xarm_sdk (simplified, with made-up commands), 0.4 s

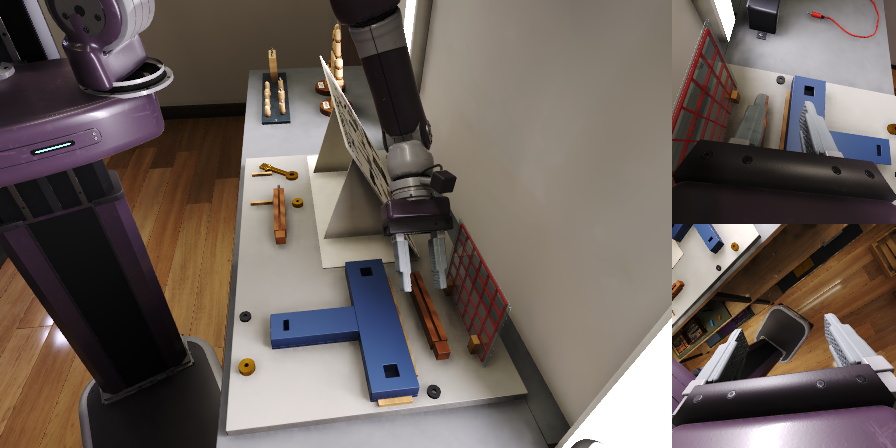R 320 -144 320, 16 41 -90, 67 -72 -21, 94. L 458 467 141, 67 -30 -68, -40 -92 1, 42. Base. Camera 749 143 602, -66 39 -64, 51 86 1
right.set_servo_cartesian([319.8, -144.2, 319.5, -167.1, -22.5, 38.0])
right.set_gripper_position(850)
left.set_servo_cartesian([458.1, 467.5, 141.2, 179.1, -47.4, -23.0])
left.set_gripper_position(380)
base.move(0.0, 0.0, 0.0)

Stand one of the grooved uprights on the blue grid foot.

right.set_servo_cartesian([319.8, -144.3, 319.3, -167.1, -22.5, 38.0])
left.set_servo_cartesian([463.1, 493.4, 122.7, 179.8, -47.9, -21.5])
